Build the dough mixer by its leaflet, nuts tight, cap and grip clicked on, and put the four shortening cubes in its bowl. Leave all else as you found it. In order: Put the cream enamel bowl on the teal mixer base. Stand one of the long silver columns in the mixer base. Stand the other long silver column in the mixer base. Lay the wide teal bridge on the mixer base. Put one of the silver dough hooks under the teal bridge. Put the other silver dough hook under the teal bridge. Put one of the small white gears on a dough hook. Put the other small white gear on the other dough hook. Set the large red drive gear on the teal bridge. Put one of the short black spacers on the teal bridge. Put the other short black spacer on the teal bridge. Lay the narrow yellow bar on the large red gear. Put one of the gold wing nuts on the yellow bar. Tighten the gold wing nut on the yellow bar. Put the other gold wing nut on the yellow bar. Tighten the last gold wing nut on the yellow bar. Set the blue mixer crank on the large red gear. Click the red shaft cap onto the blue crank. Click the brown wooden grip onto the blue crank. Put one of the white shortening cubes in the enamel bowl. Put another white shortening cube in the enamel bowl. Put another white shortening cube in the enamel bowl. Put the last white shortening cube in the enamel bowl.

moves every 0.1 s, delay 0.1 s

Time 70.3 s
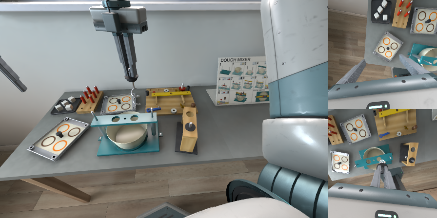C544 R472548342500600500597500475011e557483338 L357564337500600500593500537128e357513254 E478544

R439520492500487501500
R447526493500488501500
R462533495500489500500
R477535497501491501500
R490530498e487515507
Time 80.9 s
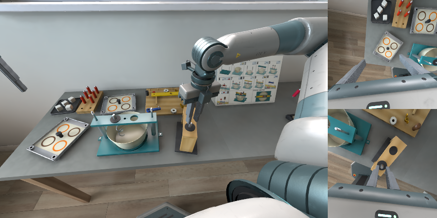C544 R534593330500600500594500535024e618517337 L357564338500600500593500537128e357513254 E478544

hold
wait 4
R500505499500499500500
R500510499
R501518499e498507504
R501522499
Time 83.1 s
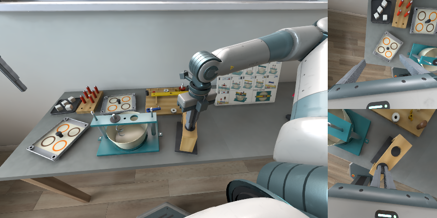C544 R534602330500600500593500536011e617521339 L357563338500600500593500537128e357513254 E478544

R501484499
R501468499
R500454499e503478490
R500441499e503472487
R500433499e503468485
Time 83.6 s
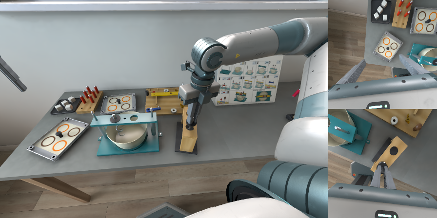C544 R534589330500600500593500536011e619515336 L357563337500600500593500537128e357513254 E478544

R500430499e502469485
R500430499
R498435499500501500500
R492442501
R479452507500502500500e476472500
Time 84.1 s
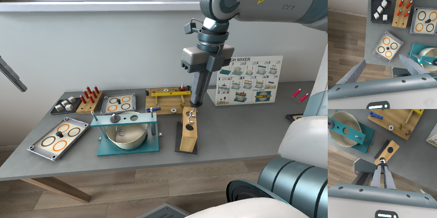C544 R533562331500600500594500535011e618503330 L357564338500600500593500537128e357513254 E478544

R465460514500503500500
R452469522501504500500
R444477527501504500500
R440485530501504500500e440481518
R438491531500504501500e438485517
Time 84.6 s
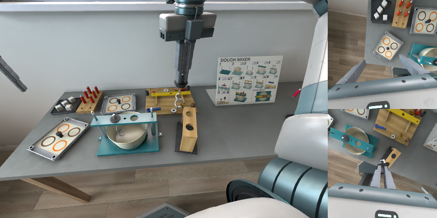C544 R515549340501600499595500531011e599492335 L357564338500600500593500537128e357513254 E478544

R437496527501504501500e436488516
R435500522501504501500e435492514
R433505510501504501500e433494512
R433511499501504501500e434496508
R438519487501504501500e439499506
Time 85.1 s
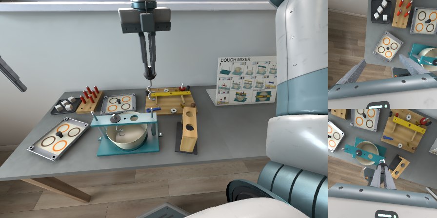C544 R487549347500600499597500525011e572488340 L357564337500600500593500537128e357513253 E478544

R447527480e447502505
R462534481500503501500e461508507
R478537486500503501500e475512508
R491532492e487513508
R498524496e494511507
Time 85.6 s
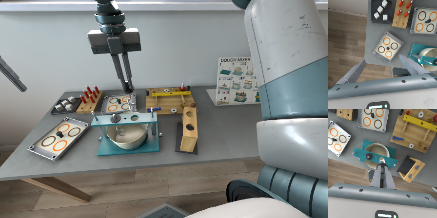C544 R471562342500600500598500521011e557490343 L357564337500600500593500537128e357513254 E478544

R501513498
hold
hold
hold
hold
hold
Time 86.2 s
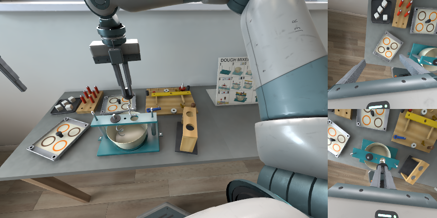C544 R471566341500600500598500521011e556491343 L357564337500600500593500537128e357513254 E478544

hold
hold
R503499499
hold
hold
hold
hold
R501498499
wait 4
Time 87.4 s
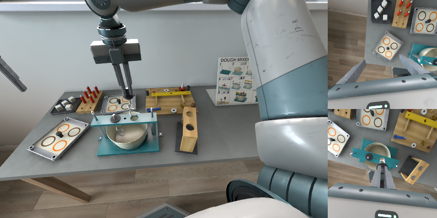C544 R471566341500600500598500521011e557491343 L357564337500600500593500537128e357513254 E478544

hold
R501500500
R501502500
R502503499
R502504499
R502504499
R501505499
R501505499
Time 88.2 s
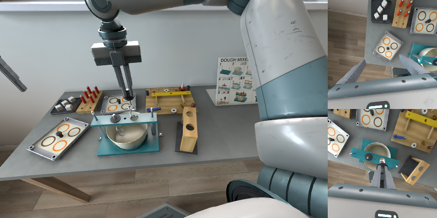C544 R472568341500600500598500521011e557492344 L357564337500600500593500537128e357513254 E478544

R501505499
R501504500
hold
hold
R502499499
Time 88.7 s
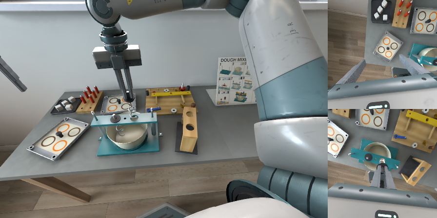C544 R471570341500600500598500521011e556493345 L357564337500600500593500537128e357513254 E478544

R502499499
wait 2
R501504499
R501511499
R502524499e495511507
R502535499e494515509
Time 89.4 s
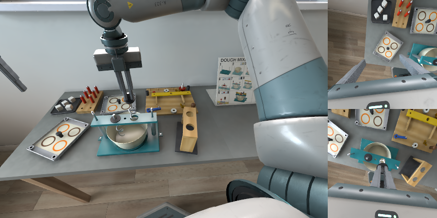C544 R471574341500600500598500521011e556495346 L357564337500600500593500537128e357513254 E478544

R502543499e493519511
R501545499e493522512
R501541499e493522511
R501535499e493519509
R502525499
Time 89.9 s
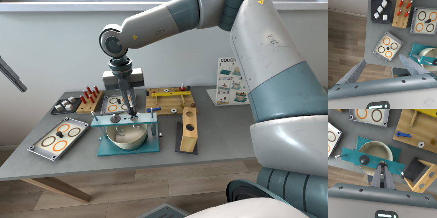C544 R471591341500600500598500521011e554502350 L357564337500600500593500537128e357513253 E478544

R502516499
R502508499
hold
hold
hold
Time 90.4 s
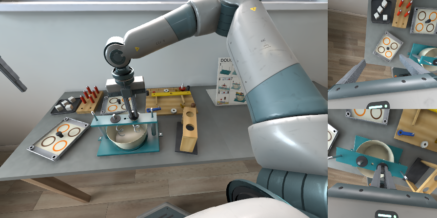C544 R472596341500600500598500521011e553505351 L357564337500600500593500537128e357513253 E478544

R501499500
hold
R500500500
R500502500
R501504499
R501505499
R501505499500499500500
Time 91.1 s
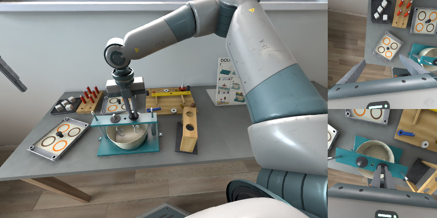C544 R471598341500600500598500521011e553505351 L357564337500600500593500537128e357513253 E478544

R501506499
R501506499
hold
hold
hold
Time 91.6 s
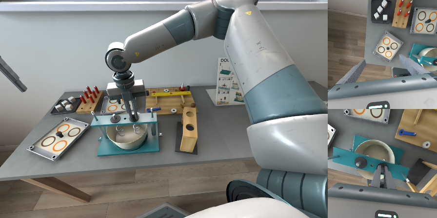C544 R471600341500600500598500522011e552507352 L357564337500600500593500537128e357513254 E478544

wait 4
R501499499500500500513
hold
hold
hold
R502496500
R502491500
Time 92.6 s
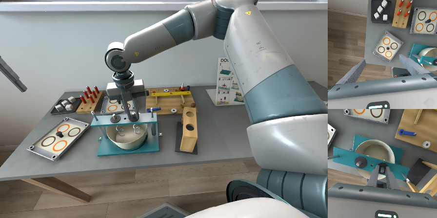C544 R471600341500600500598500522024e552507352 L357564337500600500593500537128e357513254 E478544

R501481500
R501473499
R501468499
R501469499
R502476500
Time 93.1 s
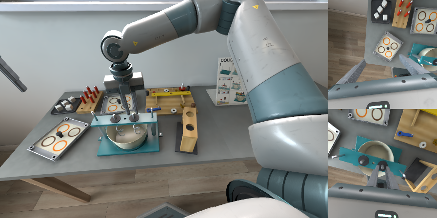C544 R471590341500600500598500522024e554502350 L357564337500600500593500537128e357513254 E478544

R502483500
hold
hold
R501498499
hold
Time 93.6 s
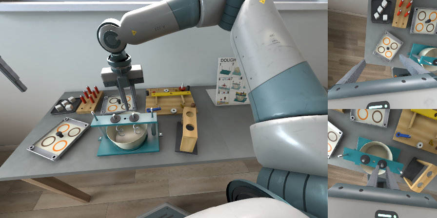C544 R471585341500600500598500522024e554501349 L357564337500600500593500537128e357513254 E478544

hold
B500500504
B500500517
B500500535
B500500551
B500500560
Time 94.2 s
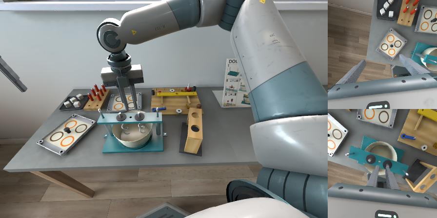C544 R471586341500600500598500521024e554501349 L357564337500600500593500537128e357513253 E478544

B500500563
B500500560
B500500550
B500500535
B500500518
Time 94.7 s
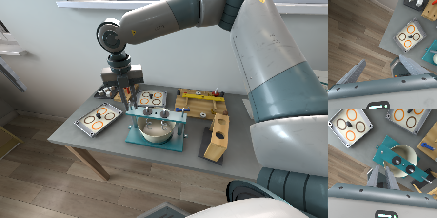C544 R471585341500600500598500522024e555501349 L357564337500600500593500537128e358513254 E478544

hold
hold
hold
hold
hold
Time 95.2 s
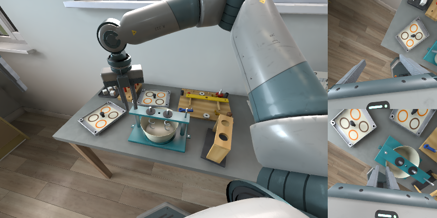C544 R471586341500600500598500522024e554501349 L357564337500600500593500537128e357513253 E478544

hold
hold
R508500502
R516500504
R531501509
R545502514500500500525
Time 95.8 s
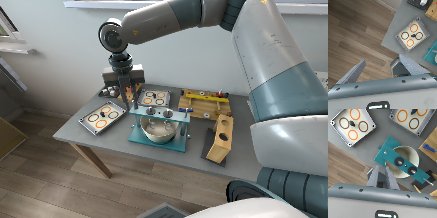C544 R474586342500600500598500522024e559501350 L357564337500600500593500537128e357513254 E478544

R558503518e556509501
R566504521e563510498
R569504521e566512494
R569506521e567516492
R569508522e565521490
